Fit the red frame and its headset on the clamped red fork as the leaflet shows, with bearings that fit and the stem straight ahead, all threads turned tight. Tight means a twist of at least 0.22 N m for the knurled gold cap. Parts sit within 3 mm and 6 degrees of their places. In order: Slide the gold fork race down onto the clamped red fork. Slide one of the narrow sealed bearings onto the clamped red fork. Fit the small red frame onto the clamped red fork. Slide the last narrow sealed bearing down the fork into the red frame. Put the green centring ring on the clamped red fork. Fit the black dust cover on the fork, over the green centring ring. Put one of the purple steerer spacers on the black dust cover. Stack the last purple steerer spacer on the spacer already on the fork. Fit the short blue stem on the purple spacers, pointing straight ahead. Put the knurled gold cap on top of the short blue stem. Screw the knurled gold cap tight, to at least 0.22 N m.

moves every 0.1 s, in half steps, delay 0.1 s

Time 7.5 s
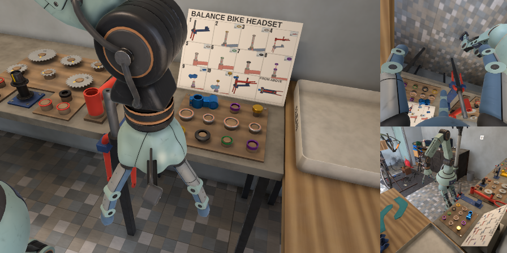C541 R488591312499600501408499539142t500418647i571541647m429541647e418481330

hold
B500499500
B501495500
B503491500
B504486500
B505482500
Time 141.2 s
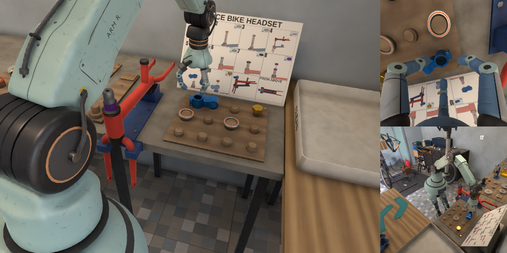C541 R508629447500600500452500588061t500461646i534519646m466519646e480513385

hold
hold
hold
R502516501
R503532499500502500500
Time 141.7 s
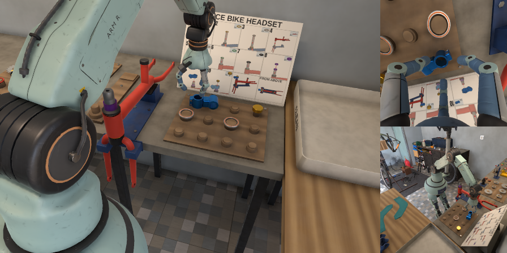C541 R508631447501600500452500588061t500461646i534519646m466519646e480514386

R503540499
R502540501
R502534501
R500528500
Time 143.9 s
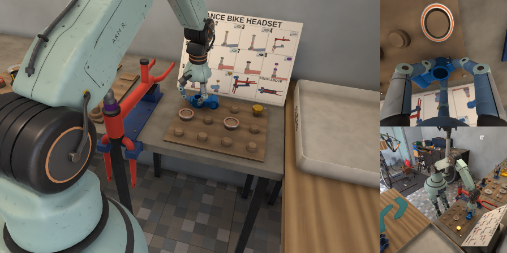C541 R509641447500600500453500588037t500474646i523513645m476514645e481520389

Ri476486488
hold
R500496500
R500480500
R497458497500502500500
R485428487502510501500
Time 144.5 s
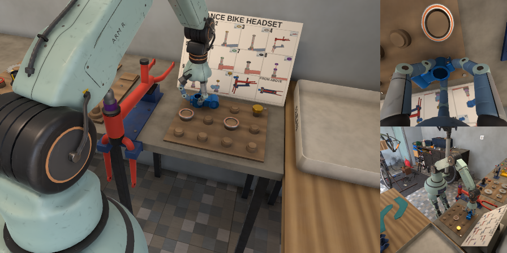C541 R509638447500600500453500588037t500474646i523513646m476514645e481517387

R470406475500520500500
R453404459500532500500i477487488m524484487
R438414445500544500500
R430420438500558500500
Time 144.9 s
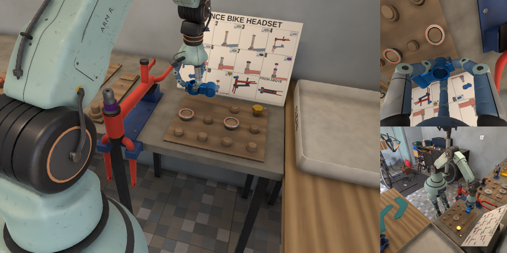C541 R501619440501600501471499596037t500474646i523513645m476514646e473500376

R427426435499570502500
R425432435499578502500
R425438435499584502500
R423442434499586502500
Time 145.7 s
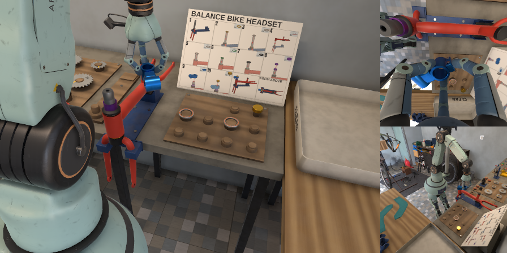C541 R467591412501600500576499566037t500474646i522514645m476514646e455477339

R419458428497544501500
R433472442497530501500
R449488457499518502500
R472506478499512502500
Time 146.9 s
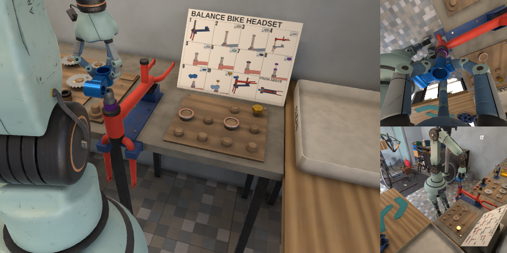C541 R449588396499600499593501538037t500474646i522513645m476514646e453475328

R502518501
R500518500
R500518500
R500522500
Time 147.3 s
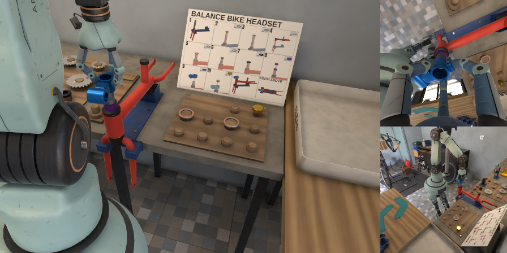C541 R449593397498600499592502538037t500474646i522513645m476513645e453475331

R500526500t499520491i479486489
R500528500
R500524500
R500520500
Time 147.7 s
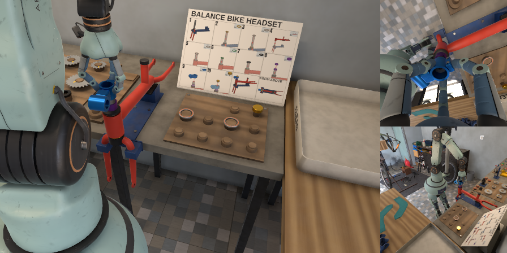C541 R449598397498600498592502538037t500473646i522513645m475513645e453476335

R500514500
R499506502
hold
R500500500
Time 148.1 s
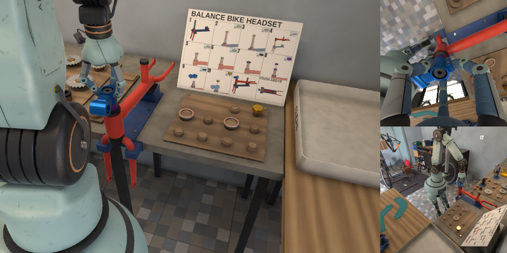C541 R449601397499600498592502538037t500473646i522513645m475513645e453477337

Rt499521490i480486489m524483486
Rt499516494i485489493m519487491
Rt500506498i495496498m507495498
Rt500499500i501501500m499500500
Rt500497500i502502500m497502500
Rt500496500i504502500m496502500
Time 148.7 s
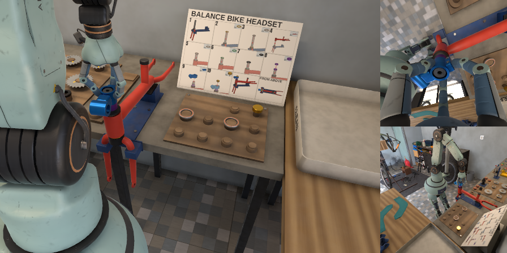C541 R449601397499600499592502538040t500472646i523513646m475514646e453477337

Rt500494500i507504500m494504500
Rt500495500m496503500
hold
hold
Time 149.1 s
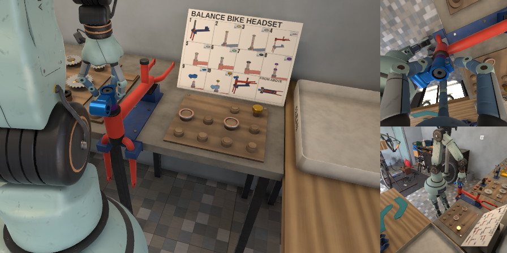C541 R449601397499600499592502538053t500465646i529517646m469517646e453477337

Ri501500501m500500501
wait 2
R500482500
R504462501t500504501i496498500m504498500
R515452505500496500500t500505499i492496498m508496498
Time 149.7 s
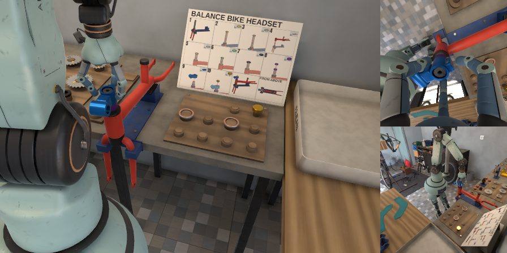C541 R449598397499600499592502538055t500465646i531518647m469518647e453476333

R532454511500490500500t500503500i497499500m503499500
R564466524500482500500
R592486535498476499500
R604502541499468497500
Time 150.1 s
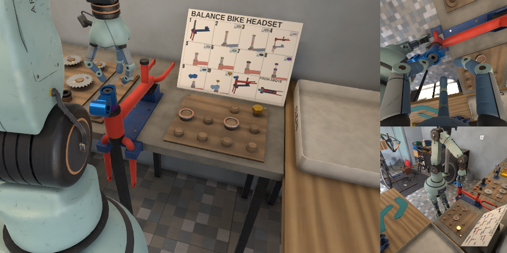C541 R460590400498600499588502548047t500468646i527516647m473516647e454476333

R609514541501462498500
R609522539501452498500
R609526539501442496500
R609530541501434496500
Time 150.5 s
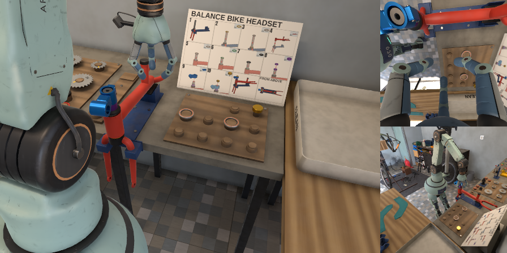C541 R483593408498600498568503573047t500468646i527516647m473516647e461480346

R607534540501428498500
R605536540501422498500
R605538540501420498500
R605540540501420496500
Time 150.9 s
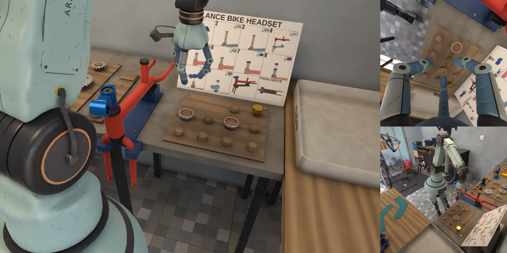C541 R504599416499600498526502596047t500468646i527516647m473516647e469486355

R603542539501422496500
R601542538501426498500
R603544539501432498500
R603548539501442498500
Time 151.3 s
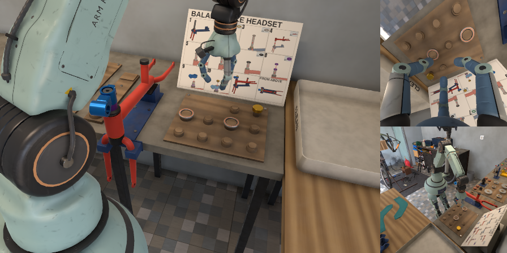C541 R527607424499600499468501595047t500468646i527516647m473516647e483497367

R601550538501450498500
R599552538501460498500
R592554535501468498500
R575554527503476499500
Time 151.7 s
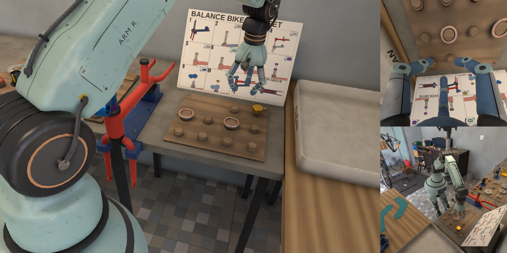C541 R552619432500600499433501574047t500468646i527516647m473516647e501520377

R552550520503484499500
R528540511501490498500
R509530505501494498500
R499516502
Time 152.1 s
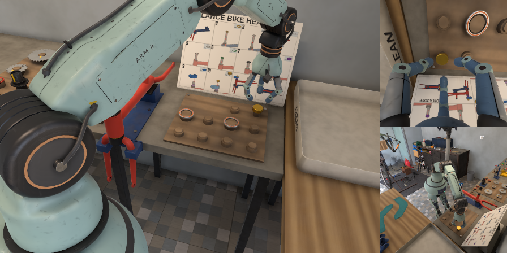C541 R562628436500600499425500566047t500468646i527516647m473516647e506531380

R500506500
R500502500
hold
hold
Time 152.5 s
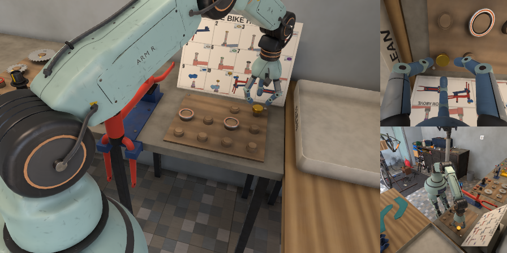C541 R562630436500600500425500566047t500468646i527516647m473516647e506531380

hold
R502514501
R502526501
R503534499
R502534501
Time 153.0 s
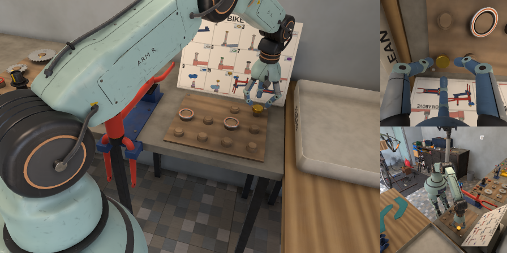C541 R562633436500600500425500566047t500468646i527516647m473516647e507533380

R502528501
R500522500
R500512500
hold
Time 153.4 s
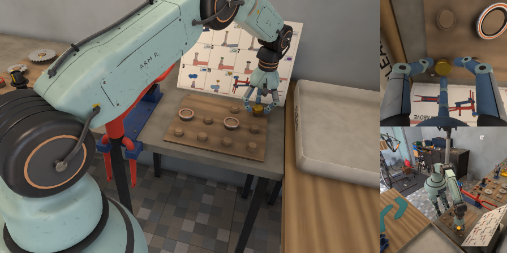C541 R562639436500600500425500566047t500468646i527516647m473516647e508537381

R500500500
Rt500505500i495497500m505497500
hold
Rt500505500i495497500m505497500
Rt500505500i495497500m505497500
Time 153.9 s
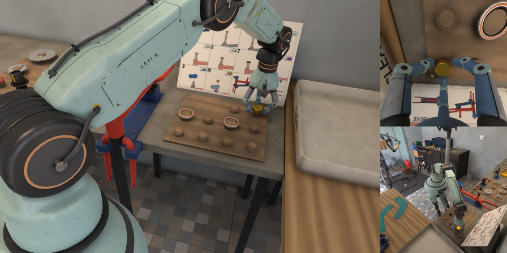C541 R562640436500600500425500566038t500473646i524514647m476514647e508537381

Rt500501500i498499499m502499499
Rt500505498i493496497m507496497
Rt500508497i489493495m511493495
Rt500509497m512493495
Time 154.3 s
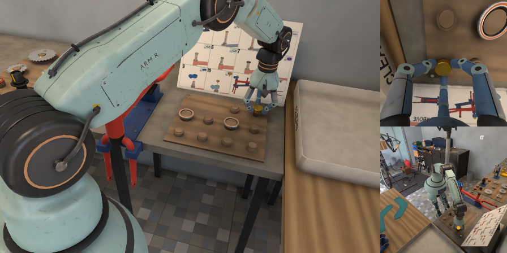C541 R562640436500600500425500566031t500476646i520512646m480512646e508537381

hold
Ri490494496
hold
Rt500509497i489494495m512494495
hold
R500490500t500509496i488493494
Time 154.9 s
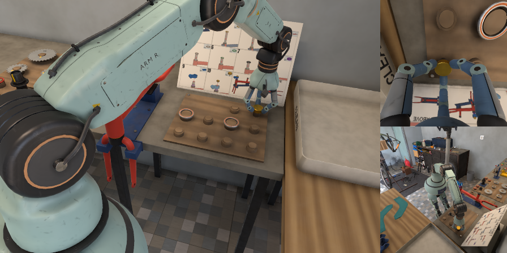C541 R562640436500600500425500566029t500477646i519511646m480511646e508537381

R500470500m513493494
R492448497500496500500t500509496
R478430490500490500500t500510496i488492494
R453420482500482500500m514492494
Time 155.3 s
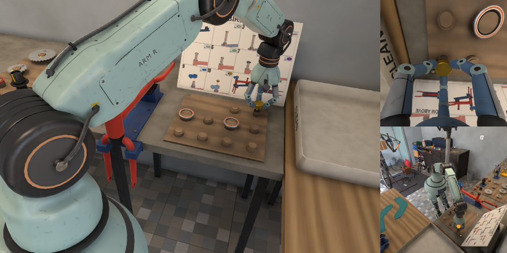C541 R561631435500600500423500564029t500477646i519511646m480511646e505528379

R429422472499476502500t500511496i486492493m515492493
R413428464499470502500i486491493
R405436462497462501500
R401442462498454499500t500511495
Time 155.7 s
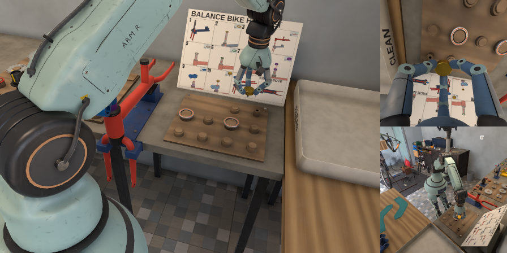C541 R547617430500600501414500550029t500477646i519511646m480511646e496512374

R401448460497444501500
R398450459497436501500
R397454461499430502500
R396456459497424501500
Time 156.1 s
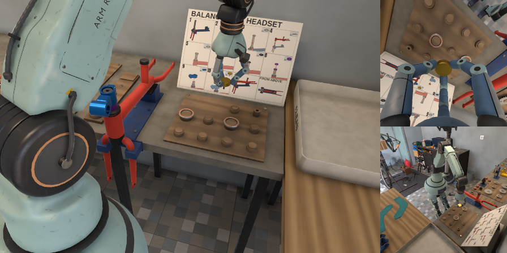C541 R522603421501600500400501505029t500477646i519511646m481511646e477491361

R396458459497420501500
R394458458497420501500
R394460458497422501500
R394464458499428502500
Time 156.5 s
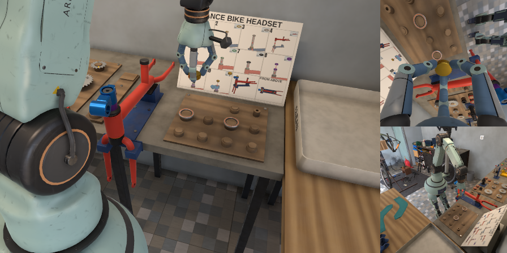C541 R499594412501600500415501448029t500477646i519511646m481511646e463481347

R391466459499436502500
R389466459497448501500
R390468457497460501500
R390472457499466502500
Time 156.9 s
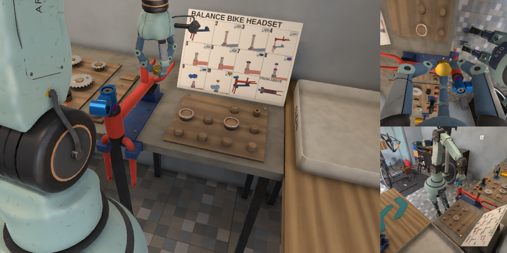C541 R475587403501600500445501416029t500477646i519511646m481511646e454476332

R391476459499464502500
R403486463499464504500
R425500473499472504500
R451512483499480502500
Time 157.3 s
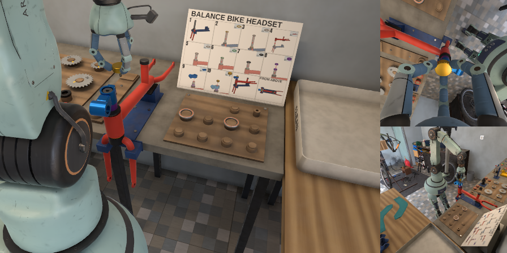C541 R454583395501600500469501405029t500477646i519511646m481511646e453474321

R479522493499488502500
R496520499
R500510500
hold
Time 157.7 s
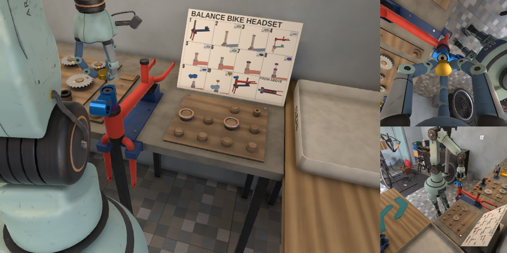C541 R449586393500600500476500403029t500477646i519511646m481511646e453474322

hold
R499514504t500512495i484491492m516491492
R498526506t500513495i483490491m517490491
R499528504m518490491
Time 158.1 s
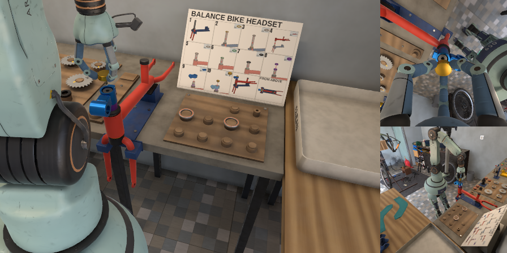C541 R449589394500600500476500403029t500477646i519511646m480511646e453475325

R499524502
R500522500
R500518500
R500510500
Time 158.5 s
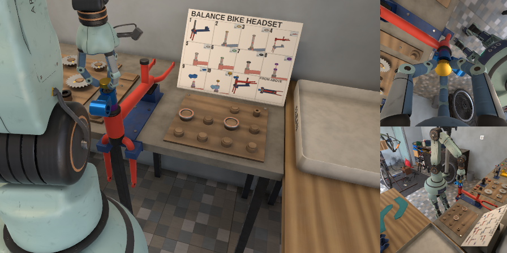C541 R449594394500600500476500403028t500477646i519511646m481511646e453475329

hold
hold
R502500501500532500500
R502500501500568500500
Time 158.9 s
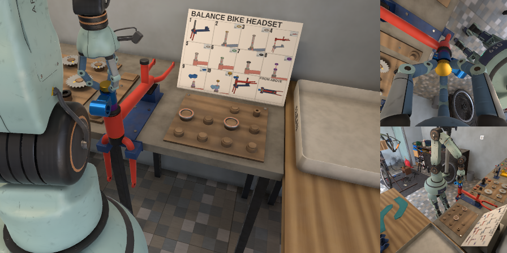C541 R449595394500600500472500404028t500477646i519511646m481511646e453475329

R500500500500594500500
R500500500499608502500
R500500500499614502500
R499500502500612500500
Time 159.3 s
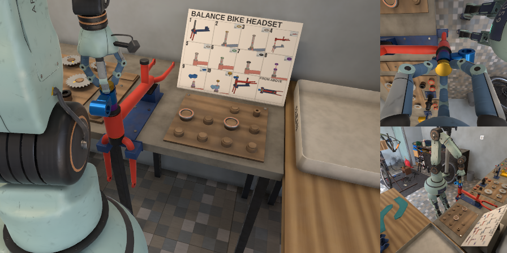C541 R449595394500600500415500447028t500477646i519511646m481512646e453475329

R499500502500614500500
R500500500501612503500
R502500501501614503500
R501500503499614502500
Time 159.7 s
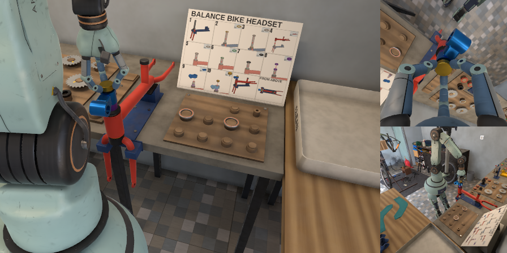C541 R449595394500600500405500530028t500477646i519511646m481512646e453475329

R499500502499612502500
R500500500500614500500
R502500501502614501500
R501500503502614501500
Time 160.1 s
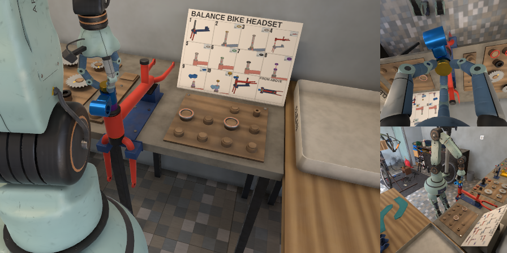C541 R449595394500600499461501592028t500477646i519511646m481512646e453475329

R502500501501614503500
R502500501501614503500
R502500501500612500500
R501500503500614500500
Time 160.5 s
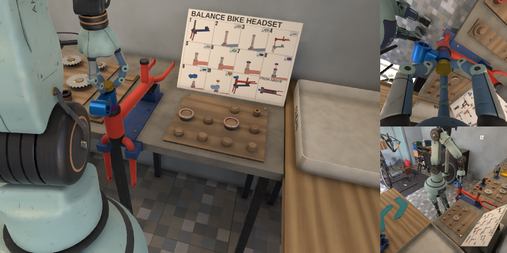C541 R449595394500600500534500594028t500477646i520511646m481511646e453475329

R502500501502612501500t500513494i482491491m516489491
R502500501502614501500
R500500500502614501500
R500500500502612501500
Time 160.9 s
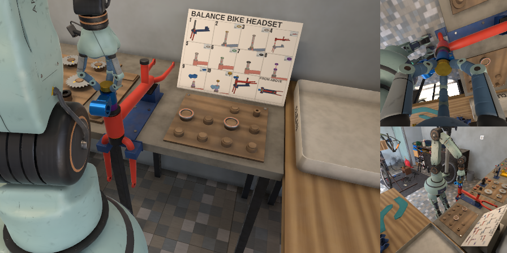C541 R449595394500600500597500524028t500477646i519511646m481511646e453475329

R502500501500614500500
R502500501500614500500
R500500500502614501500
R500500500502612501500
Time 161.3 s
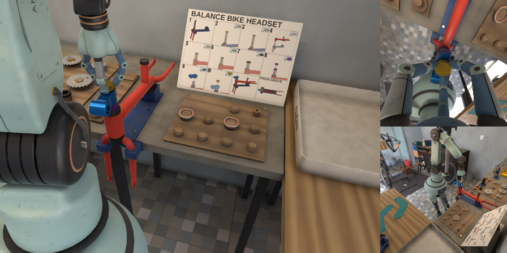C541 R449595394500600500581500442028t500477646i519511646m480511646e453475329

R500500500500600500500
R500500500500580500500
R502500501500546500500m518491491
R502500501500516500500
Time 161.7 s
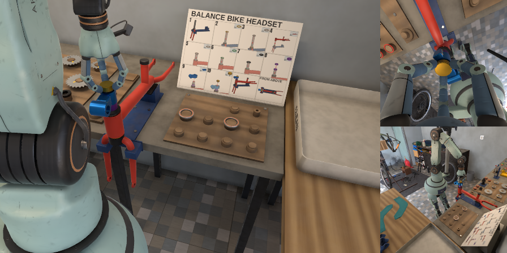C541 R449595394500600500527500404028t500477646i519511646m480511646e453475329

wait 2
Rt500507497i491495496m509495496
Rt500500501i499500500m501500500
Rt500498500i502501500m498501500
Rt500496500i504502500m497502500
R500500500t500496500m497502500
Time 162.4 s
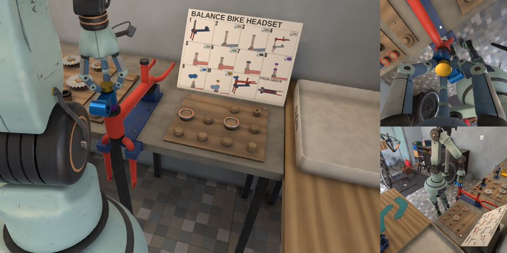C541 R449595394500600500525500403033t500475646i520512646m478512646e453475329

Rt500498500
Rt500499500i503501500m498501500
Rt500499500i503501500m498501500
R499500502500482500500t500498500
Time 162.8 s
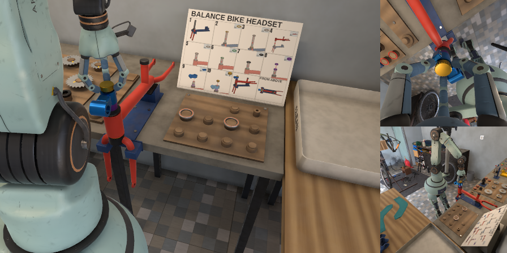C541 R449595394500600500525500403040t500472646i524514646m475514646e453475329

R499500502500450500500m499501500
R500500500498418499500
R500500500498398499500
R497500501500388500500
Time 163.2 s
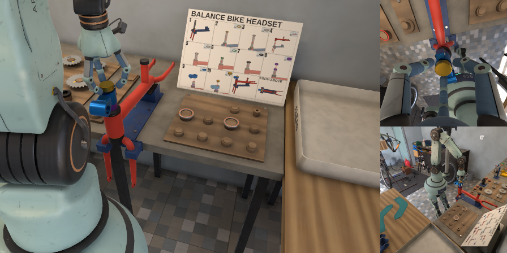C541 R449595394500600499572500431043t500470646i525515646m474515646e453475330

R498500499500384500500
R501500498501384498500
R500500500501384498500
R500500500500386500500
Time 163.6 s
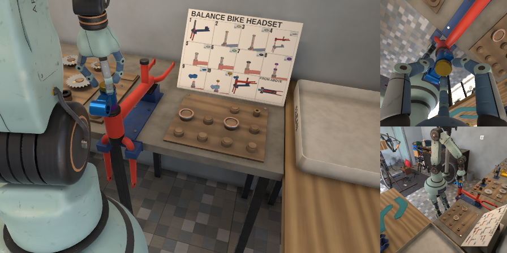C541 R449595394500600500599500512043t500470646i525515646m474515646e453475329

R500500500498384499500
R500500500498384499500
R500500500498384499500
R502500501500384500500
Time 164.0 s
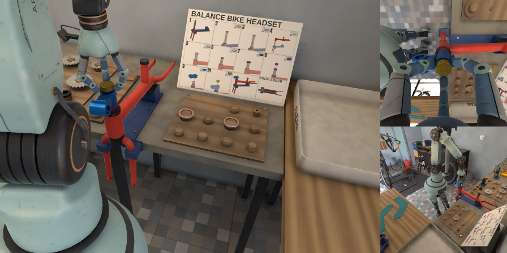C541 R449595394500600499553500585043t500470646i525515646m474515646e453475329

R502500501500384500500
R501500498501384498500
R500500500501384498500
R500500500498384499500
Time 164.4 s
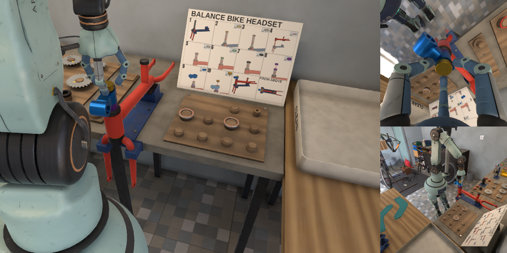C541 R449595394500600500468500595043t500470646i525515646m474515646e453475329

R500500500498384499500
R500500500501384498500
R502500501501384498500
R500500500498384499500
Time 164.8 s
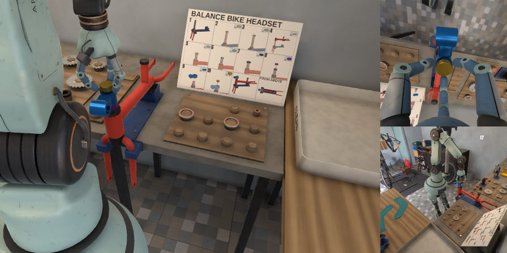C541 R449595394500600500411500546043t500470646i525515646m474515646e453475329

R499500502498384499500
R499500502501384498500
R500500500501384498500
R500500500498384499500
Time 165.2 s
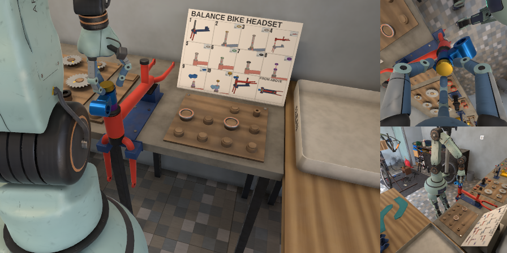C541 R449595395500600500414500450043t500470646i525515646m474515646e453475329

R500500500498386499500
R500500500500392500500
R500500500500406500500
R500500500500434500500t500504500i497498500m504498500
